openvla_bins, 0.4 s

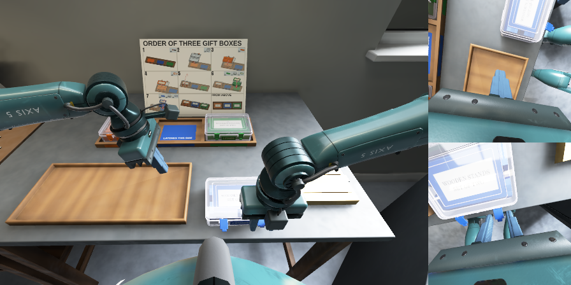R 106 183 425, -1 73 68, 100 -1 2, 30. L -127 62 467, 27 69 67, 3 69 -72, 0. Base. Head 0 43. Camera 476, 0 -73 -68

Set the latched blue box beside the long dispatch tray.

107 118 112 128 128 128 171 168 126 140 128 128 128 0 128 128 128 128 128
